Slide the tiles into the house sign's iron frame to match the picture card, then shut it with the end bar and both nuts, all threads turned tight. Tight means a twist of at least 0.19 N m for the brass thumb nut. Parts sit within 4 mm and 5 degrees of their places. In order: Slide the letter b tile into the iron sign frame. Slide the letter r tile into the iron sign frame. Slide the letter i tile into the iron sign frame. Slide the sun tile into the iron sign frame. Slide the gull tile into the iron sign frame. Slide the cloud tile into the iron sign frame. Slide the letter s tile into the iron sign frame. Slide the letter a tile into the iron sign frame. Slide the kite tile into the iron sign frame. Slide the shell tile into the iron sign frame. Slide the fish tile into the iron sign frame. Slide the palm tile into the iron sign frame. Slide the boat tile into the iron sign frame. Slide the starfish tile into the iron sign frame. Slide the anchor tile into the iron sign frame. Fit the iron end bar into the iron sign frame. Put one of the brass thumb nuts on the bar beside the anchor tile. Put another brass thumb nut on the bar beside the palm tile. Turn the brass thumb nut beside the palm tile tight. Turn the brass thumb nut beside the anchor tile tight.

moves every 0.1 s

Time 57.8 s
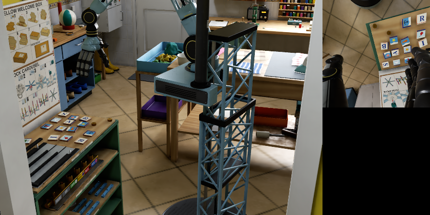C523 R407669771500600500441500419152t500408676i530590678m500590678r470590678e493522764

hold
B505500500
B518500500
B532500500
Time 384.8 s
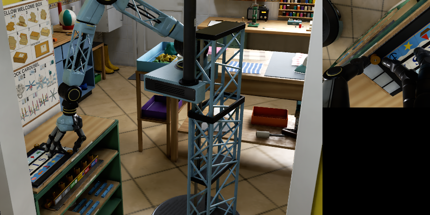C523 R389732667490599495413489453029t500472675i530595676m500524678r470595676e437558697

R499473502t500496501i500523487m500507500r500517491
R496461504501500498500t500492501i500520488m500510500r500520487
R492451507502500497500t500489501i500515489m500512500r500516488
R488448511502500496500t500488500m500511500r500512491
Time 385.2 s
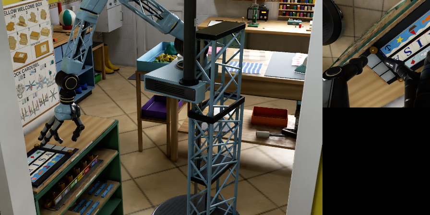C523 R387717668492600496412491453043t500466676i530618663m500533678r470616663e442548703

R486457513502500496500t500491500
R485473514502500495500i500505496e500493521
R487488512502500495500r500502499e493502515
R489498509502500496500i500505496e492506508
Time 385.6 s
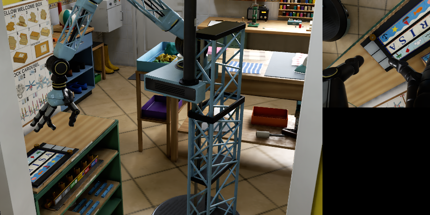C523 R381704674498600499412498452059t500458676i530622659m500540678r470624658e444544712

R494501505
hold
R500500501i500501499
hold
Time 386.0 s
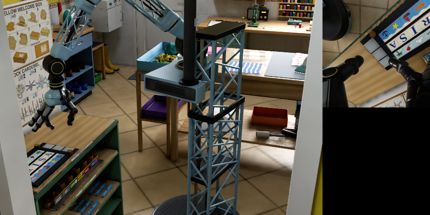C523 R380704675500600500412500452059t500458676i530623659m500540678r470625657e443545712

hold
hold
hold
hold
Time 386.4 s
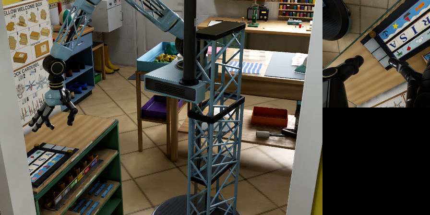C523 R380704675500600500412500452059t500458676i530623659m500540678r470625657e443545712

hold
hold
hold
hold
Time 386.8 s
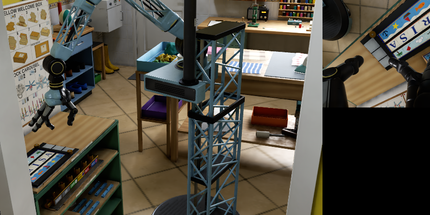C523 R380704675500600500412500452059t500458676i530623659m500540678r470625657e443545712

done
